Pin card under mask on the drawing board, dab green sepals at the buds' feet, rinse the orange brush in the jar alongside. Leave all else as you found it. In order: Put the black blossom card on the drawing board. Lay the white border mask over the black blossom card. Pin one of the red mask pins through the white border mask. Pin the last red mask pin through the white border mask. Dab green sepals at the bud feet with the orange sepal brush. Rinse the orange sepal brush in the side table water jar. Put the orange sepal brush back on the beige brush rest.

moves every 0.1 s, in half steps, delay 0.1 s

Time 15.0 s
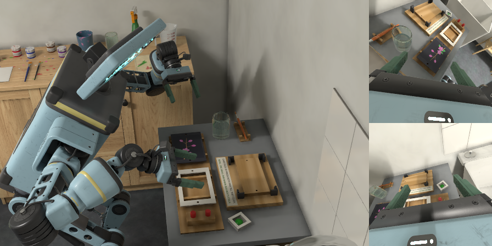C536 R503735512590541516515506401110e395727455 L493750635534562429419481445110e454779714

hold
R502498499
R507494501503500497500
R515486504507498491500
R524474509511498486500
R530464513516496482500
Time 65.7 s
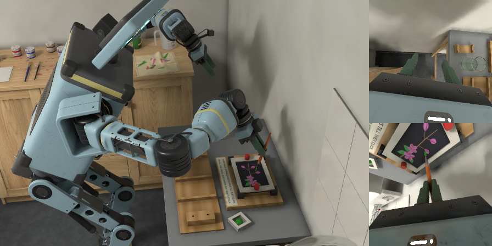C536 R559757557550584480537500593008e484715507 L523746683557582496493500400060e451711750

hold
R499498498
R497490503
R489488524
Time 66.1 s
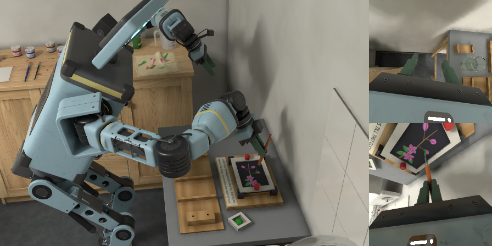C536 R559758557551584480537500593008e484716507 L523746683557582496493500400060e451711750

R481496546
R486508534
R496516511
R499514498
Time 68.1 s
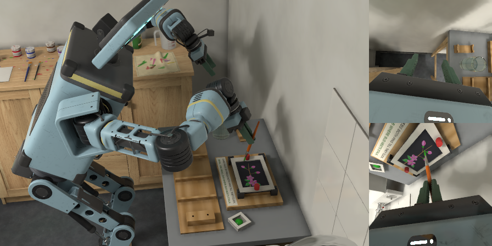C536 R549750566551584480537500593008e485711509 L523746683557582496493500400060e450711750

R454482564
R449488568
R452490565
R462492549
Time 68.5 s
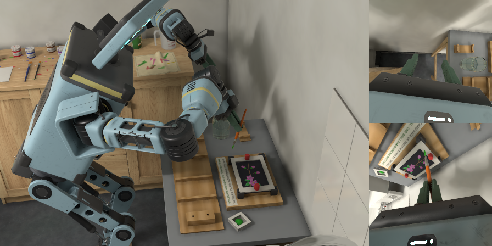C536 R539746580551584480537500593008e489708516 L523746683557582496493500400060e451711750

R478494529
R489498516
hold
hold
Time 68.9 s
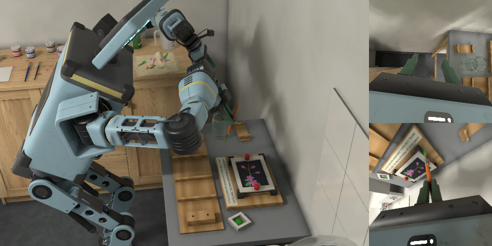C536 R534745586551584480537500593008e492707522 L523746683557582496493500400060e451711750

R500500500
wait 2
R497488519e502478514
R495476539e505458537
R490466563e509454557
R487466582e508446575
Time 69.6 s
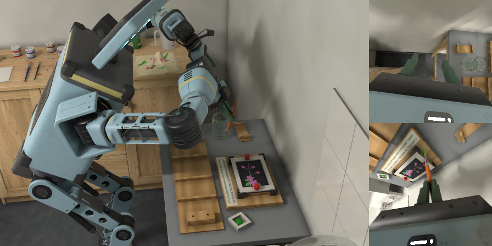C536 R534742590551584480537500593008e492702526 L523746683557582496493500400060e451711750

R487472595e509452590
R484482599
R486500598
R488510592
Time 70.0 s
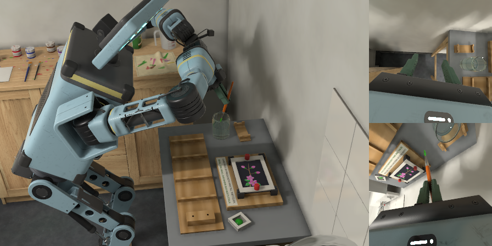C536 R531737610551584479537500593008e494693544 L523746683557582496493500400060e451712750

R489514570
R493512544
R496508521
R499504507
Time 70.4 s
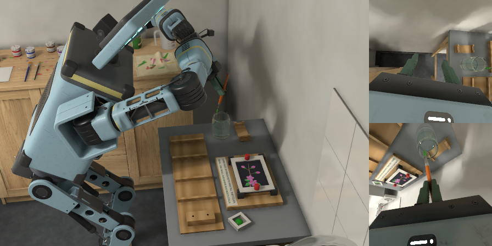C536 R529739626551584480537500593008e495694560 L523746683557582496493500400060e451711750

hold
hold
R508512499
R516526497
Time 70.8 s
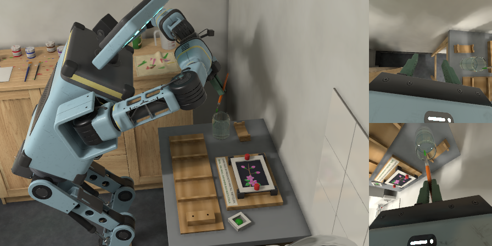C536 R529740627551584480537500593008e496694561 L523746683557582496493500400060e451711750

R518542497
R513554501
R506562504
R500560504
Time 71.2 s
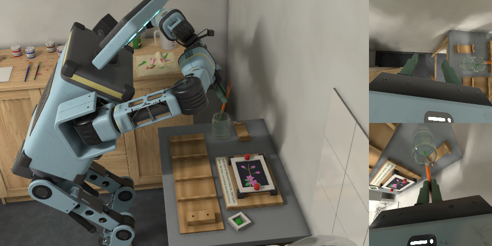C536 R532750627551584480537500593008e497699561 L523746683557582496493500400060e451711750

R497548503
R499532503
R501516508501500502500
R505506511
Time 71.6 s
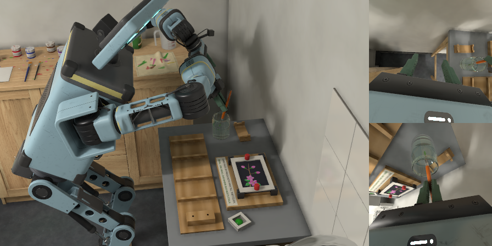C536 R532759627551584480537500593008e498705562 L523746683557582496493500400060e451711750

R507500497
R506498480
R495498474
R480498480
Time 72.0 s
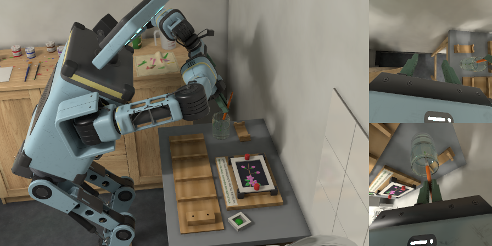C536 R533759626550584480537500593008e499705561 L523746683557582496493500400060e451711750

R481500502
R490500522
R505500526
R519500518
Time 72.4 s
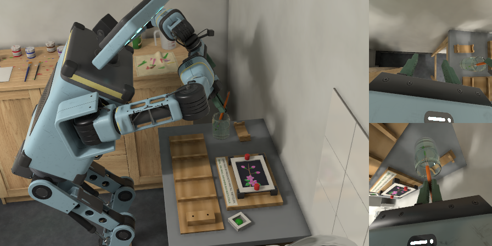C536 R530759627550584480537500593008e499705561 L523746683557582496493500400060e451711750

R519502498
R510500478
R495500474
R481500482
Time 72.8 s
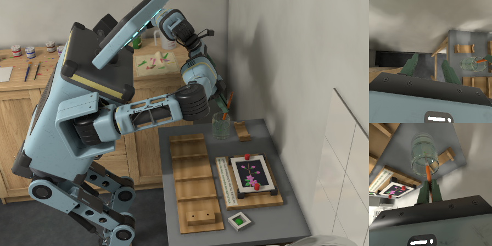C536 R533759626550584480537500593008e499705561 L523746683557582496493500400060e451711750

R481498502
R490498522
R506500528
R519502518
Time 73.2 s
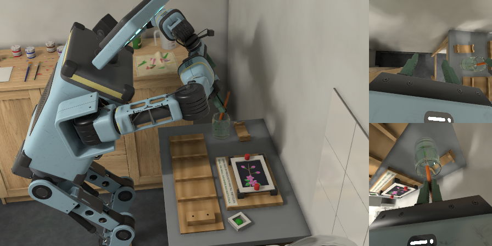C536 R530759627550584480537500593008e499705561 L523746683557582496493500400060e451711750

R518502497
R510500478
R495498474
R481498482
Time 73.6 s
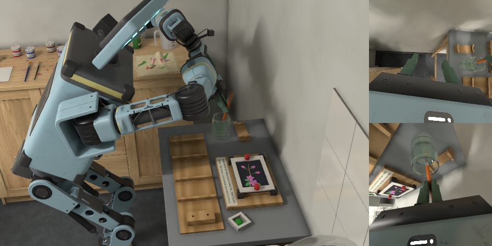C536 R533759626550584480537500593008e499705561 L523746683557582496492500400060e451711750

R481500502
R490500522
R505502526
R519502518
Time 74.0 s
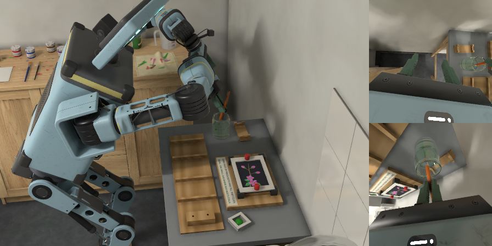C536 R530759627550584480537500593008e499705560 L523746683557582496493500400060e451711750

R519500498
R511498480
R495500474
R480500480
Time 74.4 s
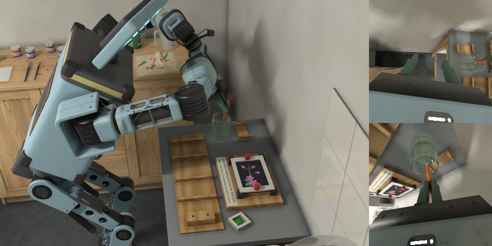C536 R533759626550584480537500593008e499705561 L523746683557582496493500400060e451711750

R481500502
R490500522
R505500526
R519500518
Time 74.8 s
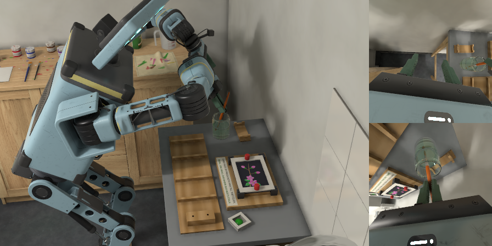C536 R530759627550584480537500593008e499705561 L523746683557582496493500400060e451711750

R519500498
R510500478
R495500474
R481500482
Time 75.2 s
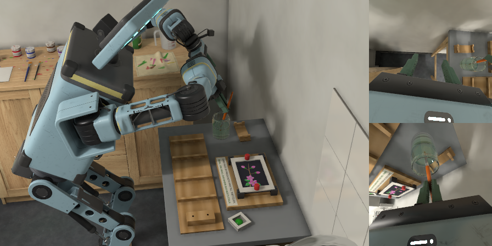C536 R533759626550584480537500593008e499705561 L523746683557582496493500400060e451711750

R481498502
R489496520
R501480517
R510456502
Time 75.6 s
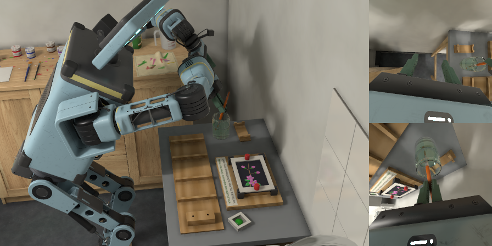C536 R530758627550584480537500593008e499705560 L523746683557582496493500400060e451711750

R513434494
R513420494
R510430498e487456499
R504450500e489468500
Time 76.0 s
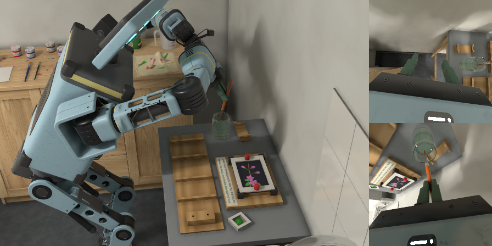C536 R532744626550584480537500593008e497699560 L523746683557582496493500400060e451711750

R500474500
hold
hold
hold
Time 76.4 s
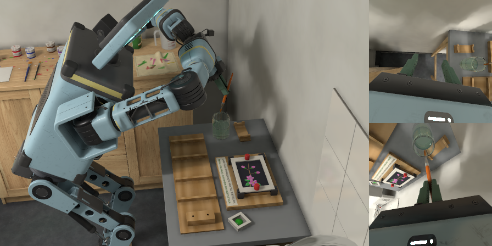C536 R532739626550584480537500593008e496694560 L523746683557582496493500400060e451711750

R503500503507506506500
R506498504515512513500
R509500505519516518500
R511502504520520520500
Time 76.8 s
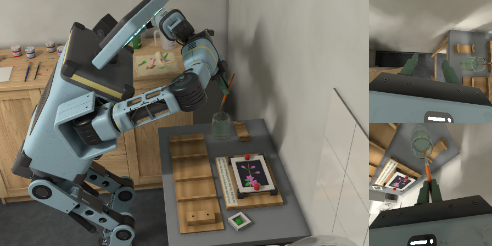C536 R533739627543589483543496590008e496695560 L523746683557582496493500400060e451711750

R509504507520520522500
R509506507522520521500
R509508507522520521500
R509510507521520519500
